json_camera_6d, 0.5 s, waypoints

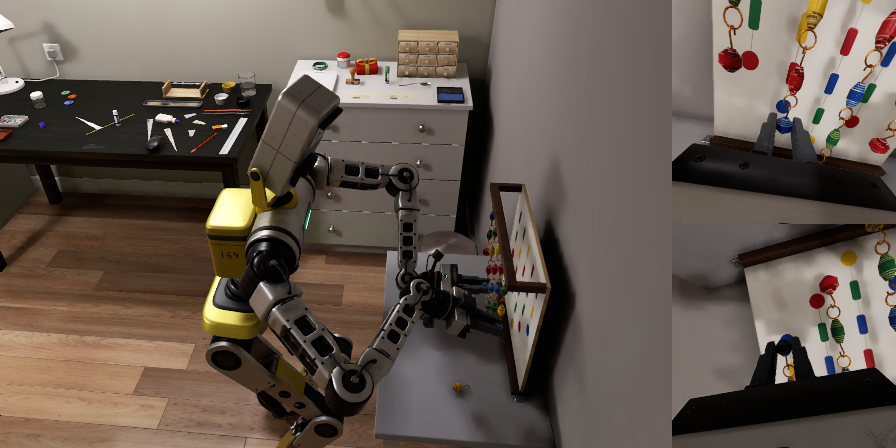R 373 239 1364, 92 37 15, 11 -60 79, 21. L 401 166 1569, 99 5 -11, -12 60 -79, 21. Base. Camera 1205, -3 -80 -61
{"right": {"position": [0.373, 0.239, 1.364], "rotation": [-0.384, 0.711, 0.590, 0.114, -0.597, 0.794], "gripper": 0.021}, "left": {"position": [0.401, 0.166, 1.569], "rotation": [-0.026, -0.800, -0.599, -0.118, 0.598, -0.793], "gripper": 0.021}, "base": [0.000, 0.000, 0.000]}

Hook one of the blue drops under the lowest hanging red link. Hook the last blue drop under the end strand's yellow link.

{"right": {"position": [0.366, 0.240, 1.366], "rotation": [-0.384, 0.711, 0.590, 0.114, -0.597, 0.794], "gripper": 0.037}, "left": {"position": [0.396, 0.167, 1.570], "rotation": [-0.026, -0.800, -0.599, -0.118, 0.598, -0.793], "gripper": 0.037}, "base": [0.000, 0.000, 0.000]}
